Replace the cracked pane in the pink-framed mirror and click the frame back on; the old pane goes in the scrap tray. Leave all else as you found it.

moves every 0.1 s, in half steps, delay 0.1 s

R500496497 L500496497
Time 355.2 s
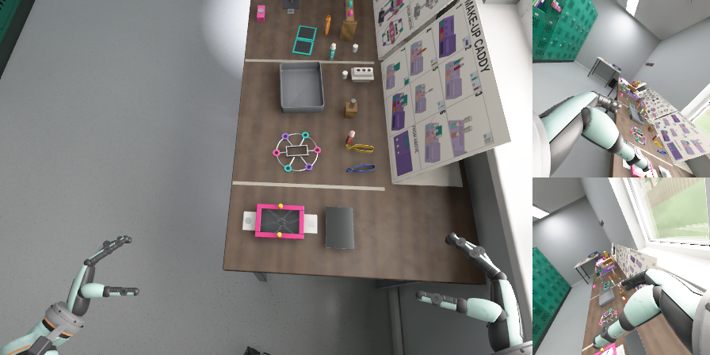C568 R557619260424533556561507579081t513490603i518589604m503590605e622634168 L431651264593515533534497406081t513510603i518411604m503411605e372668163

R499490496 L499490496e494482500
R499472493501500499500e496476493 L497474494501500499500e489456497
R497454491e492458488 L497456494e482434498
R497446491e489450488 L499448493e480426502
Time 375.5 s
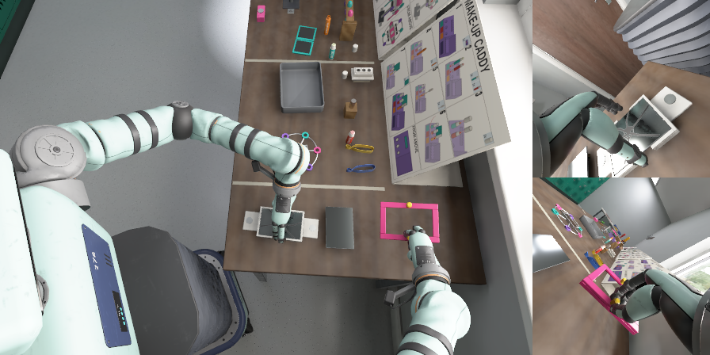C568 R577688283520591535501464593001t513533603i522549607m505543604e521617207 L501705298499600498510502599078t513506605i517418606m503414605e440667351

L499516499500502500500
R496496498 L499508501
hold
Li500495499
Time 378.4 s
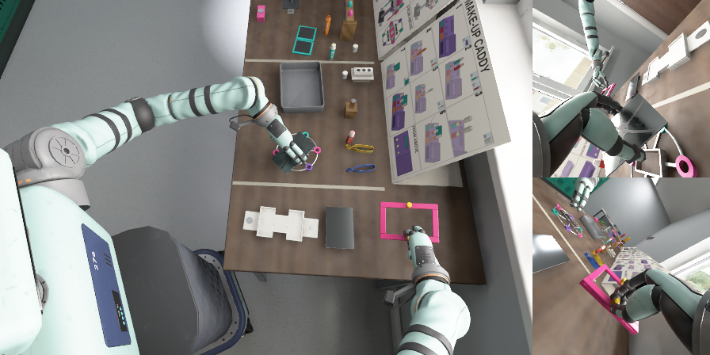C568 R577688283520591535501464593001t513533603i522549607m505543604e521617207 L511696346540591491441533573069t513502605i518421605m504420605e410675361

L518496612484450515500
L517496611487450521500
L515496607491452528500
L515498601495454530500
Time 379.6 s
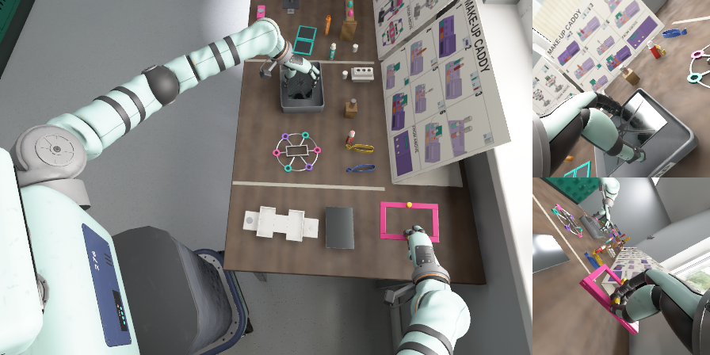C568 R577688283520591535501464593001t513533603i522549607m505543604e521617207 L518698401502600499400502498069t513502605i518421605m504420605e430654367

hold
hold
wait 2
L497494494
hold
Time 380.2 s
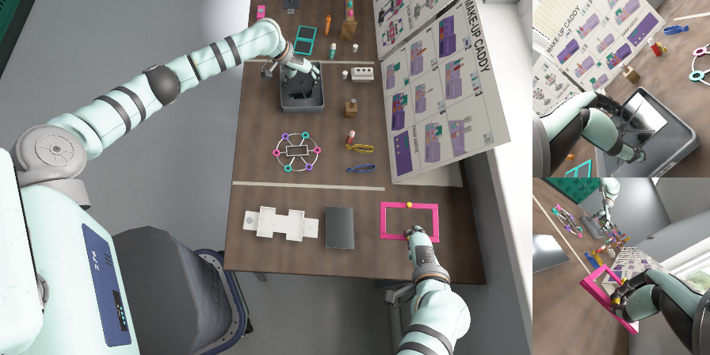C568 R577688283520591535501464593001t513533603i522549607m505543604e521617207 L518698401502600500400502498069t513502605i518421605m504420605e430654367

hold
hold
L502504496511500500500
L506510495521500499500
L506518495520500501500
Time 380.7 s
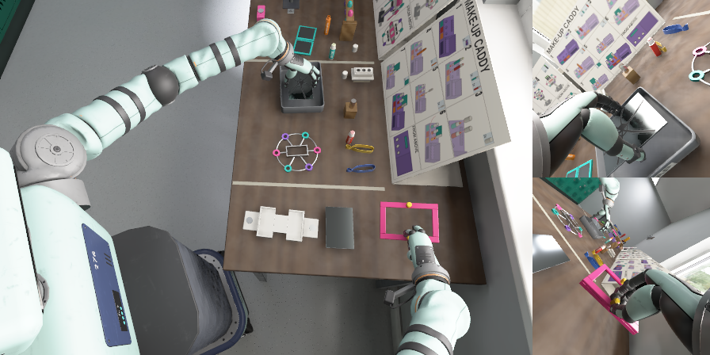C568 R577688283520591535501464593001t513533603i522549607m505543604e521617207 L518699401502600504400502498069t513502605i518421605m504420605e429654367

L503524494511500500500
L500526497506500500500
L499526499
L497520497
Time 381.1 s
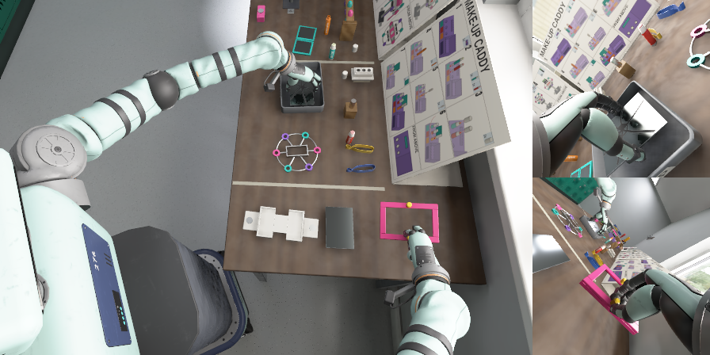C568 R577688283520591535501464593001t513533603i522549607m505543604e522617207 L520704401501599514400502498069t513502605i518421605m504420605e429657366

L497512497
hold
hold
hold
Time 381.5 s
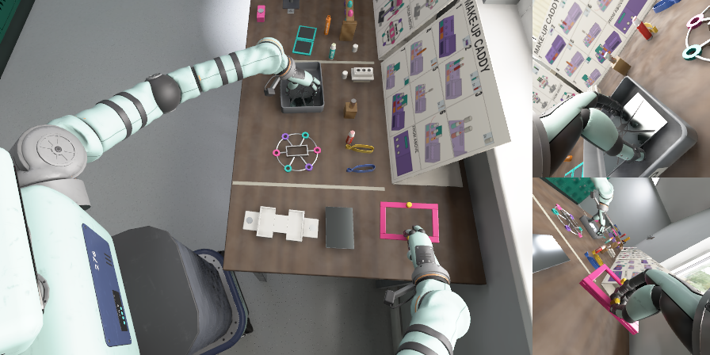C568 R577688283520591535501464593001t513533603i522549607m505543604e521617207 L520708401501599514400501498069t513502605i518421605m504420605e430658365

L497496497t501497500i500502500m500501500
Lt499500500i500501500m500501500
Lt500501500i500499500m500499500
Lt500502500i500498500m500498500
Lt500502500i500497500m500497500
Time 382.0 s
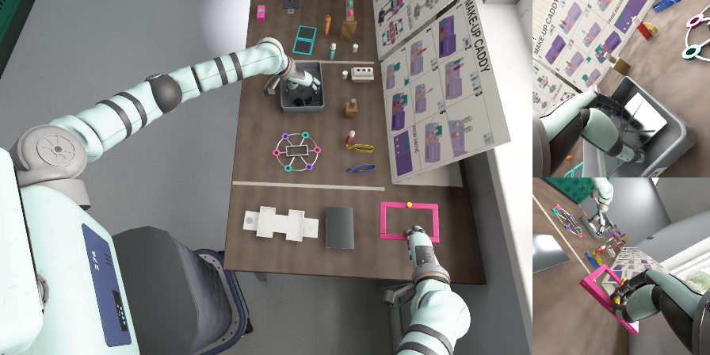C568 R577688283520591535501464593001t513533603i522549607m505543604e521617207 L519708401501599514400501498071t512503604i518420605m504420605e430658365

Lt500503500i500497500m500496500
Lt500503500i500496500m500496500
Lm500497500
hold
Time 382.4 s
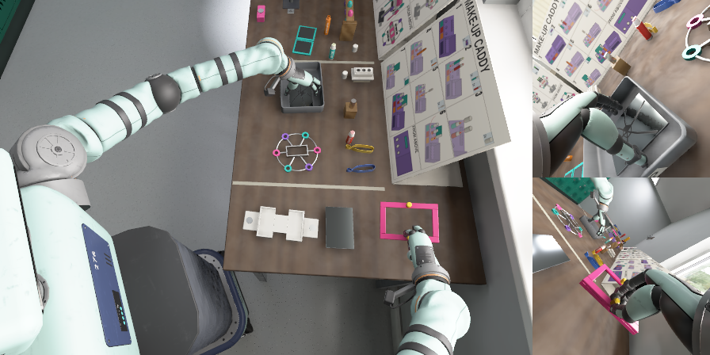C568 R577688283520591535501464593001t513533603i522549607m505543604e521617207 L519708401501599514400502498079t512507604i518415605m504415605e430658365

hold
L497488497
L497476497
L499460496
L500446494500498497500
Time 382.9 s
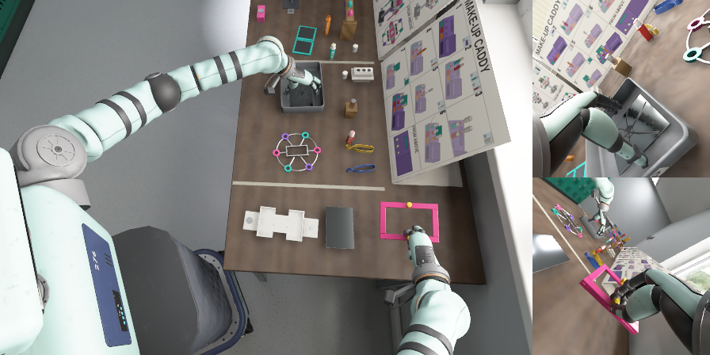C568 R577688283520591535501464593001t513533603i522549607m505543604e522617207 L519706401501599514400501498080t513507604i518414605m503414605e429658366

L505446473499500490500
L512458442498502480500
L518468414497504470500
L523478396497504465500
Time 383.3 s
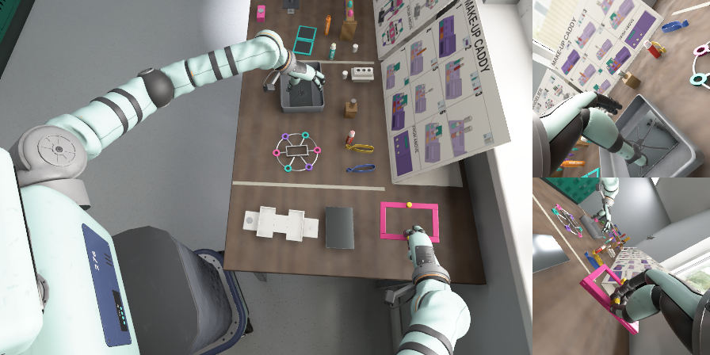C568 R577688283520591535501464593001t513533603i522549607m505543604e521617207 L521696395509599514400509498080t513507604i518414605m503414605e424658368

L525486386495504463500
L525490380494504467500e490564457
L525494378495504472500
L525498375496506479500
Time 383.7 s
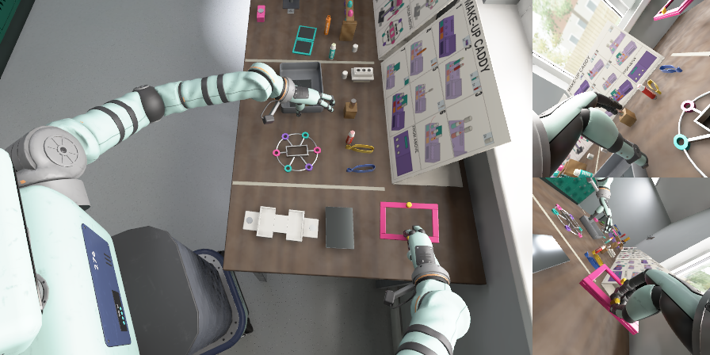C568 R577688283520591535501464593001t513533603i522549607m505543604e521617207 L528693371534593510406534500080t513507604i518414605m504414605e418669363

L522498375498506489500
L522500378497504497500
L522502378496504507500
L521502376495504515500
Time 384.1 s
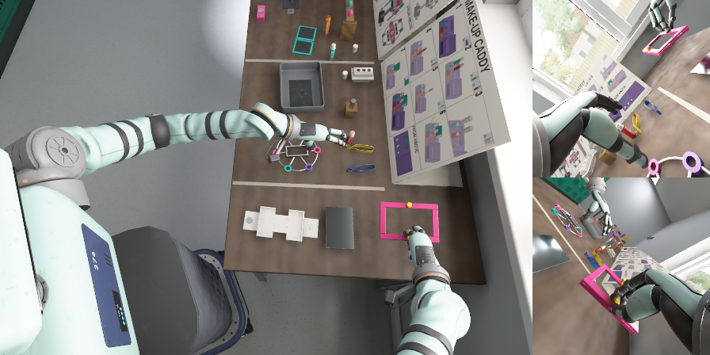C568 R577688283520591535501464593001t513533603i522549607m505543604e521617207 L533693344543590507410543502080t513507604i518414605m504414605e422680350

L519504377497504523500
L518506382496504528500
L516508392496502531500
L513510403498502530500e565476450
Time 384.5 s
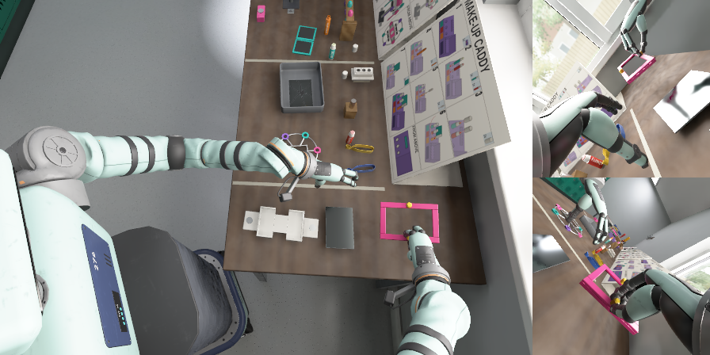C568 R577688283520591535501464593001t513533603i522549607m505543604e521617207 L538695317528596503404528504080t513507604i518414605m504414605e436682336

L510512417498504527500e560464476
L505514435498502524500e553458494
L504516455498500518500e540464498
L501516472497500511500e524476496
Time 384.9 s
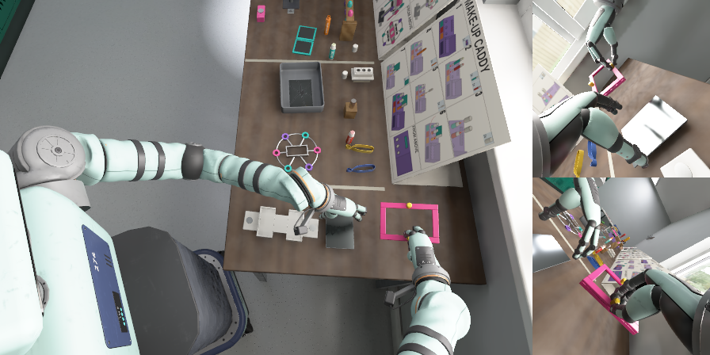C568 R577688283520591535501464593001t513533603i522549607m505543604e522617207 L540699298507600501400507505080t513507604i518414605m504414605e448676329

L499510484e511488498
L499502496499500501500
hold
hold
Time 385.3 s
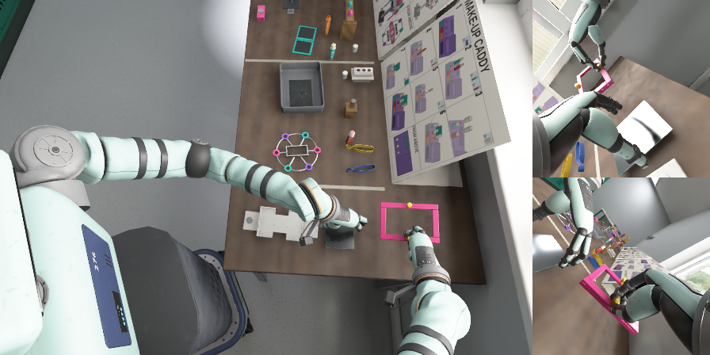C568 R577688283520591535501464593001t513533603i522549607m505543604e521617207 L540702294502600500400502505080t513507604i518414605m504414605e451673329

hold
hold
L497496503
L496498504
L497498503
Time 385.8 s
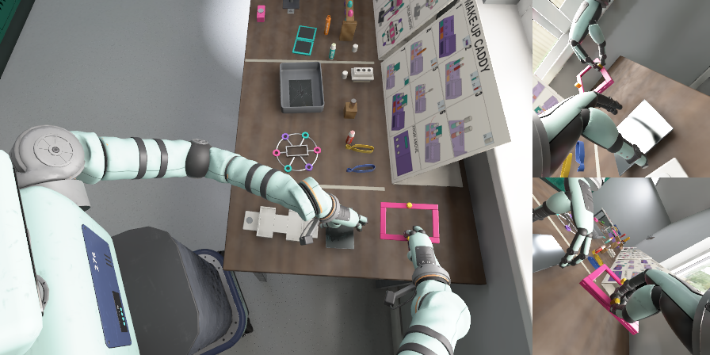C568 R577688283520591535501464593001t513533603i522549607m505543604e521617207 L540702294502600500400502505080t513507604i518414605m504414605e451673329

hold
hold
L497506500
L497518500
L499522501
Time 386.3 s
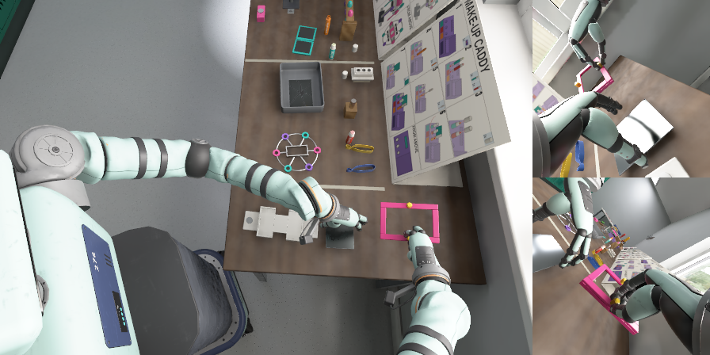C568 R577688283520591535501464593001t513533603i522549607m505543604e521617207 L540703294502600500400502505080t513507604i518414605m504414605e451673329

L499518501
L497514500
L497510500
hold
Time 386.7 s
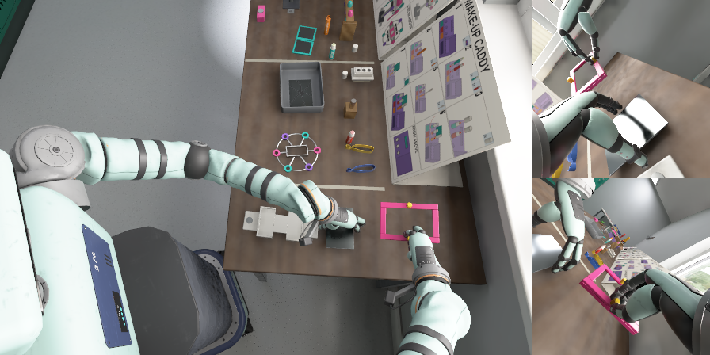C568 R577688283520591535501464593001t513533603i522549607m505543604e521617207 L540708295502600500400502505080t513507604i518414605m504414605e450674328

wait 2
L499496501t500495500i500506500m500505500
hold
Lt500495500m500505500
L499494501t500496500i500505500m500505500
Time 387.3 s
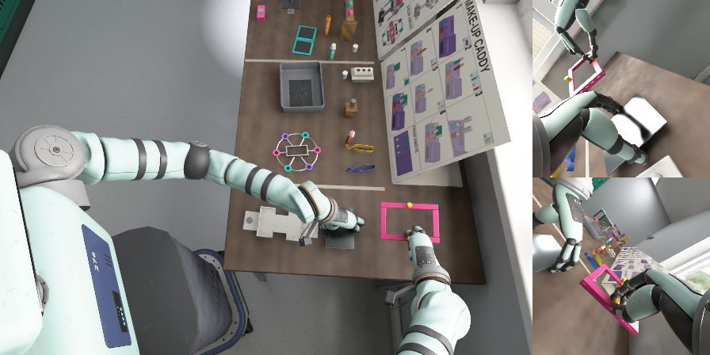C568 R577688283520591535501464593001t513533603i522549607m505543604e521617207 L541709295502600500400502505072t513503605i518419605m504418605e450674328

L496482501501502499500t500501500i499500500m500505500
L493472501500504497500t500498500i500501500m500501500
L486466502496514490500t500493501i500503501
L474464502492524483500t500491501i500504501
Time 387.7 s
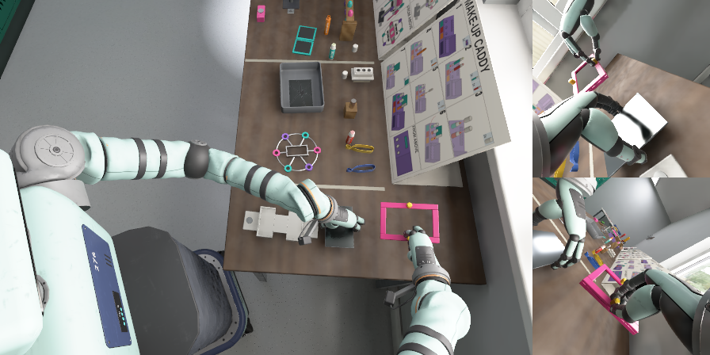C568 R577688283520591535501464593001t513533603i522549607m505543604e521617207 L540706295503600500400503506071t513504604i518420605m504421605e450674329

L466470505489534474500i500505501m500501500
L459478506491542470500t500494501m500503500
L456484506495544469500
L456488506498546469500
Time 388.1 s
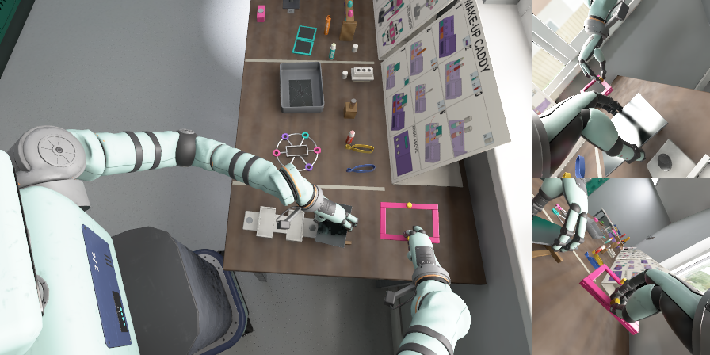C568 R577688283520591535501464593001t513533603i522549607m505543604e521617207 L534700295520598492407521529069t513501605i518421606m504420605e440677340

L455490504501548472500
L455490504505548476500
L453494503509550480500
L453494503515550486500
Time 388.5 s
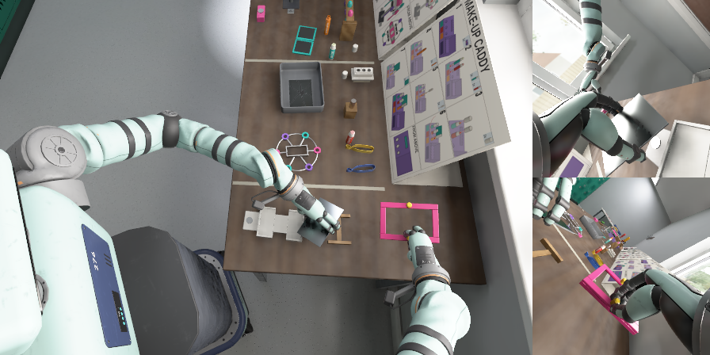C568 R577688283520591535501464593001t513533603i522549607m505543604e521617207 L525698296536592483430538560069t513502605i518421606m504420605e430675352

L455496504519550493500
L456498503521550502500
L459498503522550509500
L460500502525548515500
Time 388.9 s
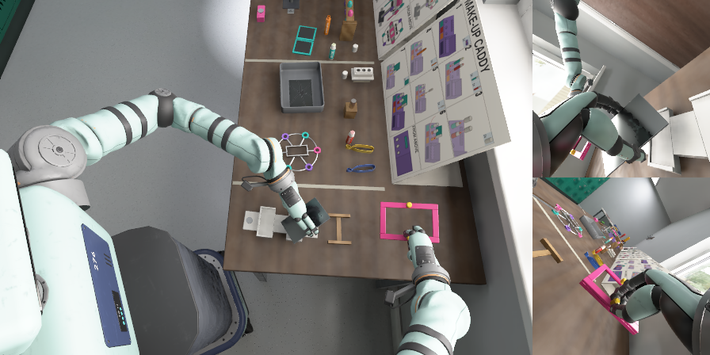C568 R577688283520591535501464593001t513533603i522549607m505543604e521617207 L515697297535592482460532586069t513502605i518421606m504420605e429665361

L462502500525546521500
L465506500523546525500
L467510500520544527500
L470514501518540527500
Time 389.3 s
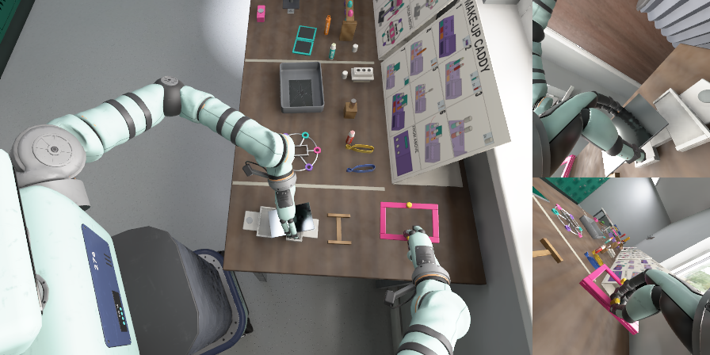C568 R577688283520591535501464593001t513533603i522549607m505543604e521617207 L507699297517598490490512599069t513502605i518421606m504420605e437657362

L477516499512528522500
L486518500507518513500
L493510498
L497500500501502501500
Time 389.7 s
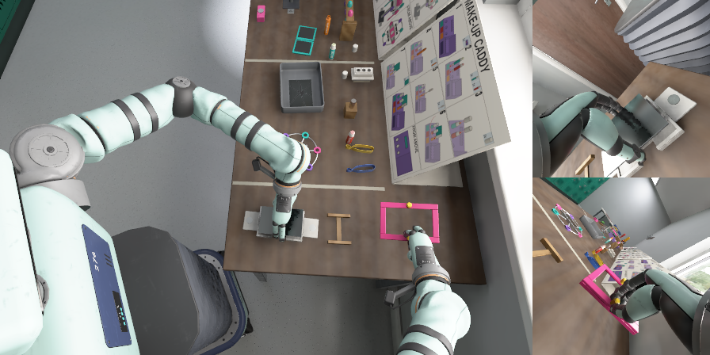C568 R577688283520591535501464593001t513533603i522549607m505543604e521617207 L501703298500600497511503599069t513502605i518421606m504420605e444653358

hold
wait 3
L499498499
hold
hold
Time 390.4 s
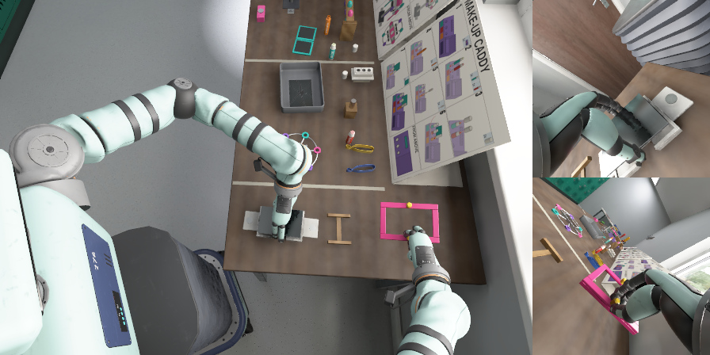C568 R577688283520591535501464593001t513533603i522549607m505543604e521617207 L501704298500600498512502599069t513502605i518421606m504420605e445653358

Lt501493501i499504500m500502500
hold
hold
L500510500508500500500
L503522500514498500500
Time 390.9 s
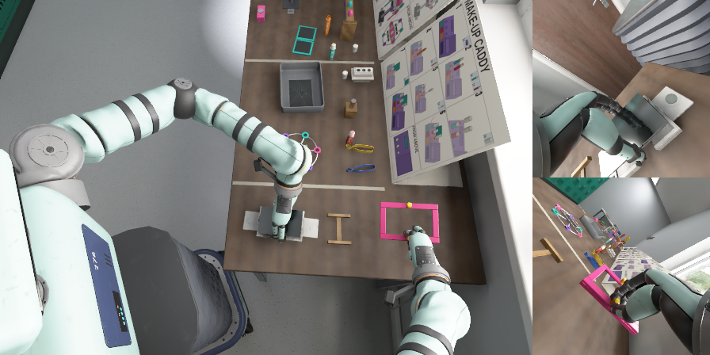C568 R577688283520591535501464593001t513533603i522549607m505543604e521617207 L502704298500600499512501599068t513502605i517421605m503420605e445653358

L503518500
L500508500
L497502500501500499500
hold
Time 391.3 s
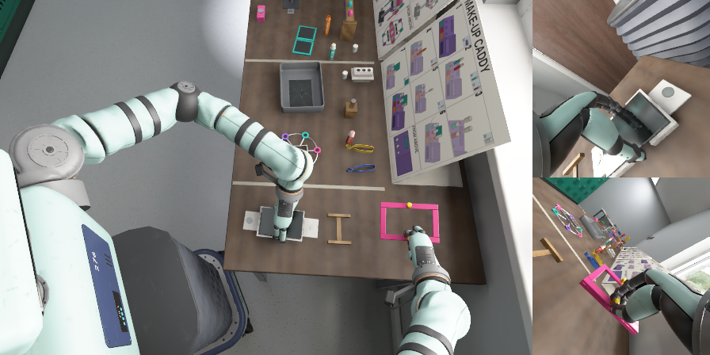C568 R577688283520591535501464593001t513533603i522549607m505543604e521617207 L502708298499600504511496599068t513502605i517421605m503420605e446654356

L494498497
L490498493
hold
L496496498499500501500
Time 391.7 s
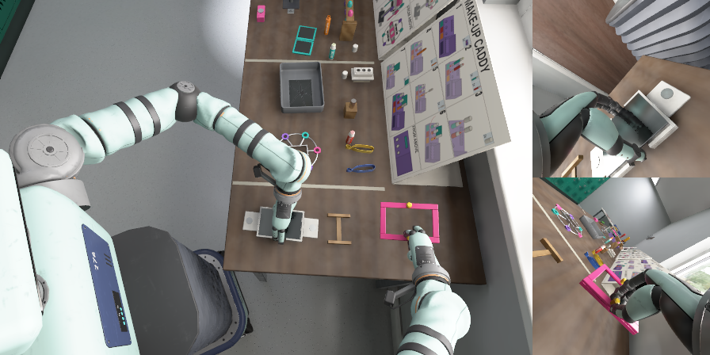C568 R577688283520591535501464593001t513533603i522549607m505543604e521617207 L501708297500600505511496599069t513502605i517421605m503420605e446654356

L497500500494500505500t499494500
L499506501488500508500
L499504501491500505500
hold
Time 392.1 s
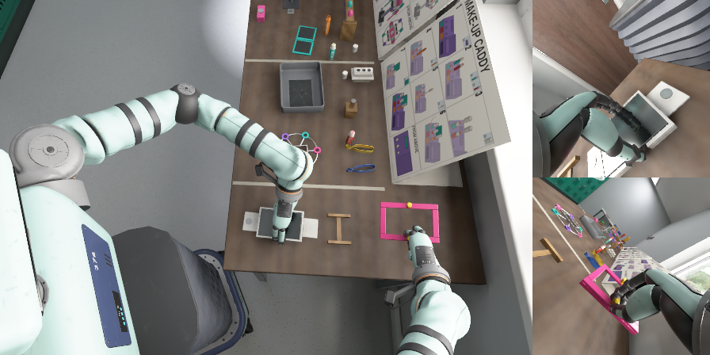C568 R577688283520591535501464593001t513533603i522549607m505543604e521617207 L501710297495600499512502599069t513502604i517421605m503420605e446656356

hold
Lt500497500i500502500m500501500
Lt500499500i500499500m500500501
Lt500501500m500499500
Rt501504499 Lt500502500i500498500m500498500
Lt500502500i500498500m500497499
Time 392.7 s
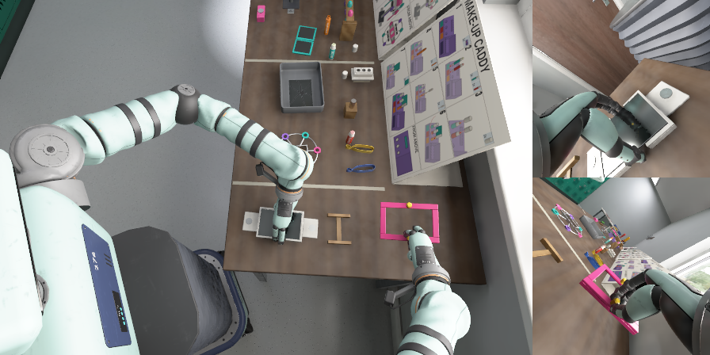C568 R577688283520591535501464593001t513533603i522549607m505543604e521617207 L501710297495600499512502599071t512503604i517419605m503419606e446656355

Lt500503500i500497500m500497500
Lt500505500i500495500m500495500
Lt500503500
hold
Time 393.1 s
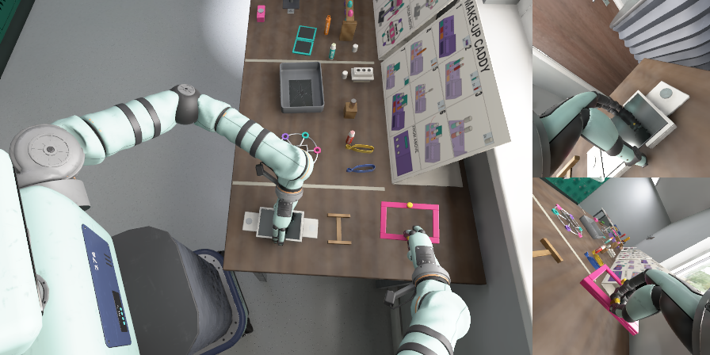C568 R577688283520591535501464593001t513533603i522549607m505543604e521617207 L501710297495600499512502599081t512508604i517414605m503415605e446656355

hold
R492494500 L499490499
R480490499 L499478499
R465490500500500503500 L491466505499500499500
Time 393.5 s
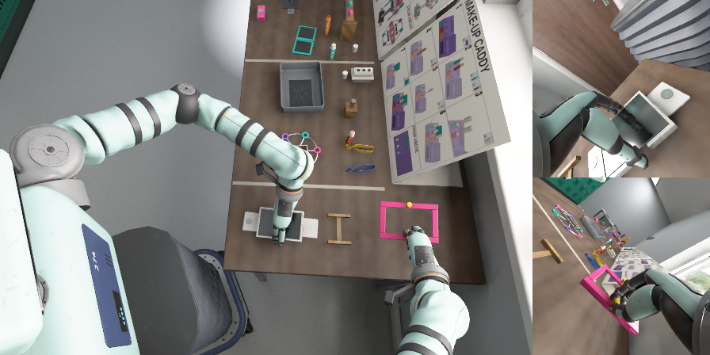C568 R576688283520591535501464593001t513533603i522549607m505543604e521617206 L501708297495600499512502599081t512508604i517413605m503414605e446656356

R449494501497500506500 L481458515495500494500
R435496504496500507500t500505498m500501500 L468454527490500490500
R421500503497500508500t500506498i498492497m500500501 L455450543489500486500
R406506506497500508500i498491497m500500501 L445446552485500481500
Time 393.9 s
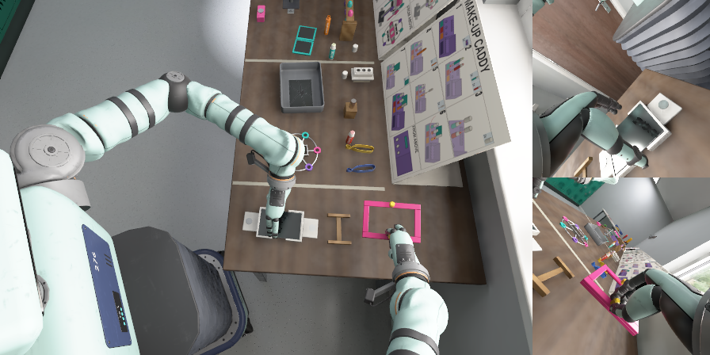C568 R564687283516593533503466594000t513533603i522549607m505543603e521611202 L497699302502600494512506599081t512508604i517413605m503413605e440652362

R394512507495498510500 L437444559481500480500
R387514505494498511500m500500499 L436446560481500480500
R381516505495498513500t501506498i496490497m500498499 L440452556482500478500
R381518505495498513500 L448460549485500481500
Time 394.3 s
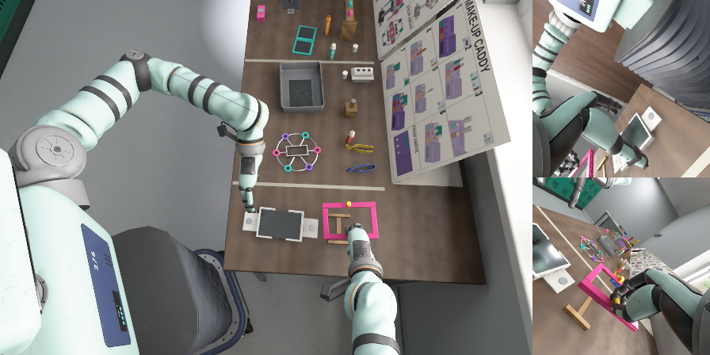C568 R540690285510595530505470595000t513533603i523548606m505543604e521612193 L484687314518597481513517598081t512508604i517413605m503413605e419649374

R384520505495498513500 L456470541486500485500
R394520504497500511500 L467480532489500488500
R408518504497500508500 L475488523493502493500
R423514503497498508500e498536507 L483494514496502496500
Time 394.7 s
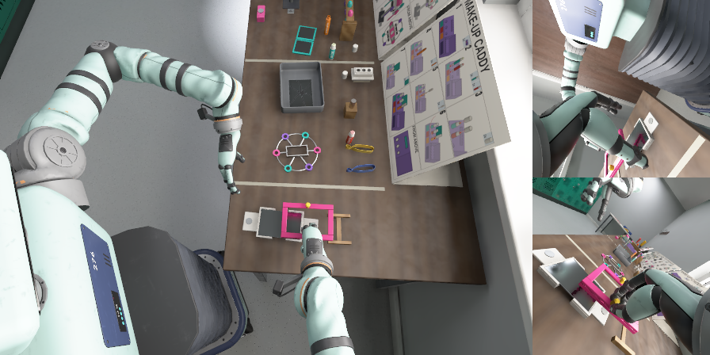C568 R516695286502597526507474596000t513533603i522548607m505542604e521627185 L475682323529592473515524596081t512508604i517413605m503413605e401645378

R433514502498498507500e498528510
R449512501500500506500
R465510500498500504500t500505498i497491497m500501500
R477508499t500505499i497492497
